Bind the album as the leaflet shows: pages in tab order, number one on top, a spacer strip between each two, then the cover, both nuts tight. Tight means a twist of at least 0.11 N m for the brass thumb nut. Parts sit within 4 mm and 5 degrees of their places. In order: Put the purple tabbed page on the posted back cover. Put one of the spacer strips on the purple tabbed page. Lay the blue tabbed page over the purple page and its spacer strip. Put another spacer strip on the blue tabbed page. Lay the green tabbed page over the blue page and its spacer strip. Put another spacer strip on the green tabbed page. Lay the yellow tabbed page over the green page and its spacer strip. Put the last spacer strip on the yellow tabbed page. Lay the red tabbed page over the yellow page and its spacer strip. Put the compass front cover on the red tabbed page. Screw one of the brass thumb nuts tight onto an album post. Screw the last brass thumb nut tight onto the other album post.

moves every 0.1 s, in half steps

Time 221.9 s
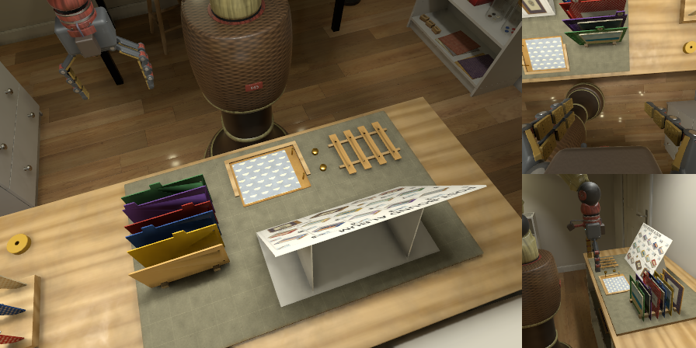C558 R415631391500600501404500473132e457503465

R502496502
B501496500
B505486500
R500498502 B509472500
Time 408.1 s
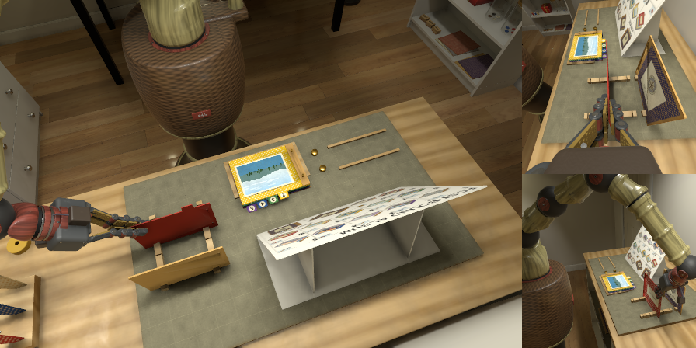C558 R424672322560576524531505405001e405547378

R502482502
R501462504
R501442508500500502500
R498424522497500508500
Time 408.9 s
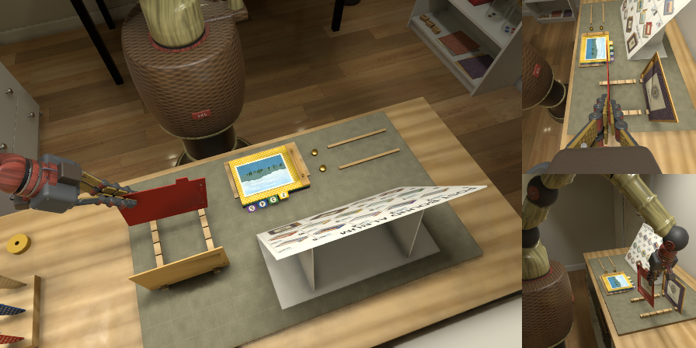C558 R422653334548586519531504405001e412523396

R491448602488498536500
R499456591489498539500
R511466577489498539500
R526478561489498539500
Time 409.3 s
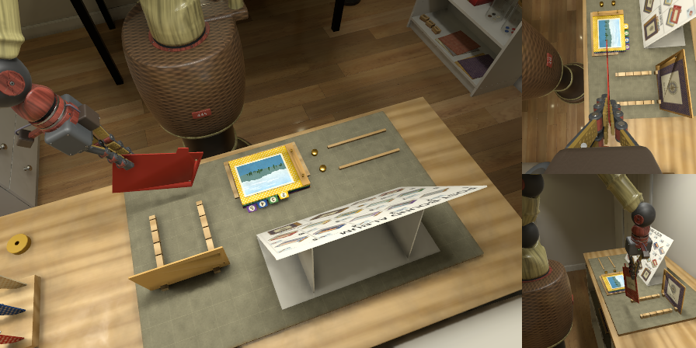C558 R422645353525596511530503405001e422506418

R536484551489498539500
R541488545490498537500
R543488546488500536500
R543488546488500536500
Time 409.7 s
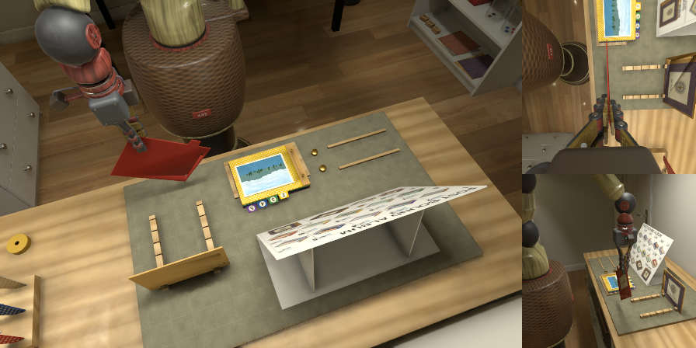C558 R429643362498600503530503405001e433499433

R543490544488500536500
R542496540488498535500
R541506531488498535500
R543514523488500535500
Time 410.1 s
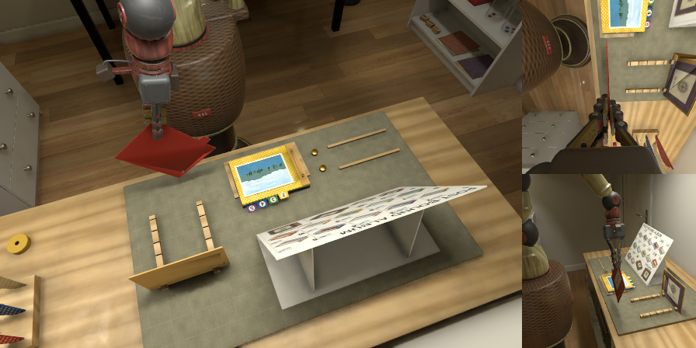C558 R437643370473596493531502405001e441497440

R541520519488500536500
R542520517488500536500
R542520517488500536500
R542520517486500534500
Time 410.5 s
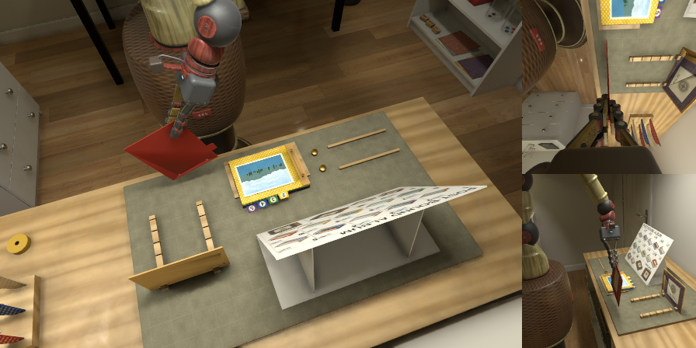C558 R446647373449585485531501405001e454502435

R537522518486500534500
R536524516488500533500
R530528513489500531500
R521536510492500521500
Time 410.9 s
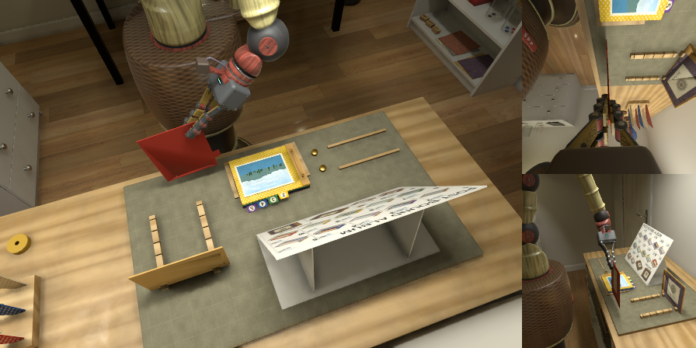C558 R454652375431569478531500405001e471511427

R509542506496500512500
R499538504
R495530503
R497516504
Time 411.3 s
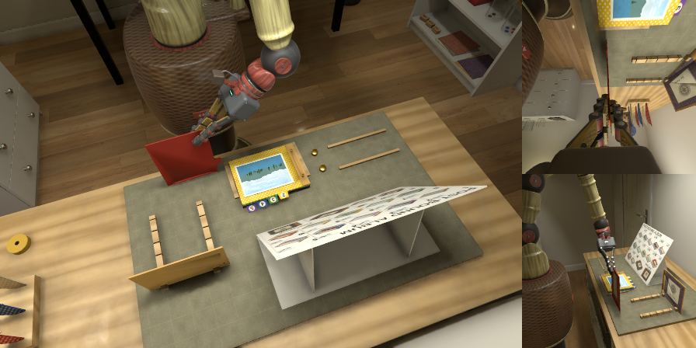C558 R456660376427564476531500405001e479519422

R498506502500498500510
R500500500500498500508
hold
hold
